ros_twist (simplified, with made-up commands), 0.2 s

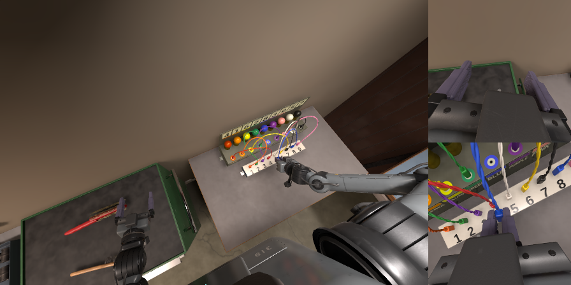R 262 -455 140, 53 -18 -83, -32 -95 0, 13. L 351 246 350, 91 -12 -40, -21 -96 -18, 94. Base. Head -25 68. Camera 211 -24 989, 33 -15 -93, -42 -91 0

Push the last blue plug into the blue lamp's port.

right_twist: {linear: {x: 0.194, y: -0.064, z: -0.030}, angular: {x: -0.23, y: -0.64, z: 0.19}}
right_gripper: {position: 0.000}
left_twist: {linear: {x: 0.000, y: 0.000, z: 0.000}, angular: {x: 0.00, y: 0.00, z: 0.00}}
left_gripper: {position: 0.094}
cmd_vel: {linear: {x: 0.000, y: 0.000}, angular: {z: 0.00}}
head: {pan: 0.00, tilt: 0.00}
